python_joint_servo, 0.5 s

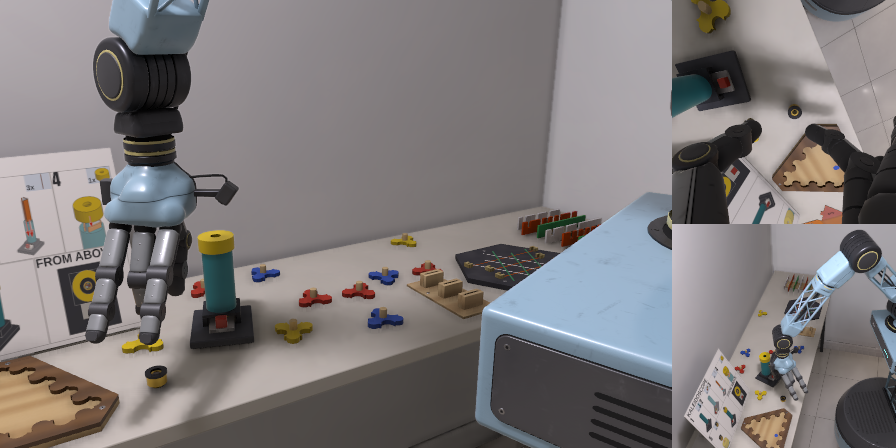R joints -26 36 -14 112 15 31 -125, 656 155 124, 3 0 -100, -61 79 -2, 54, tips 0 -40 176, 30 125 157, 0 37 178, -30 123 159. Torso joints 484. Camera 39 507 424, 64 -71 -30, -75 -66 -2
arm.servo_j([-0.448, 0.634, -0.239, 1.959, 0.259, 0.549, -2.189])
arm.gripper.move(0.054)
arm.move_thumb(0.000, -0.040, 0.176)
arm.move_index(0.030, 0.125, 0.157)
arm.move_middle(0.000, 0.037, 0.178)
arm.move_ring(-0.030, 0.123, 0.159)
torso.move(0.484)

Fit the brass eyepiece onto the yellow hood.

arm.servo_j([-0.380, 0.710, -0.124, 1.906, 0.195, 0.556, -2.451])
arm.move_ring(-0.030, 0.125, 0.156)
